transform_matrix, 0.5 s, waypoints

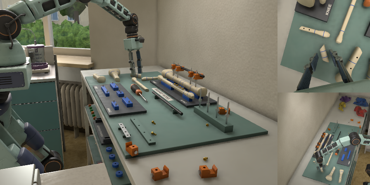R 643 267 54, 8 -13 -99, -84 -54 0, 48. Base. Camera 183 -1068 357, 32 90 -29, 94 -33 0
matrix: 0.538 -0.839 0.083 0.643 -0.829 -0.544 -0.130 0.267 0.155 0.001 -0.988 0.054; gripper: 0.048
base: 0.000 0.000 0.000

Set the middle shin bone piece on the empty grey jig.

matrix: 0.537 -0.839 0.085 0.643 -0.829 -0.544 -0.130 0.267 0.155 -0.001 -0.988 0.038
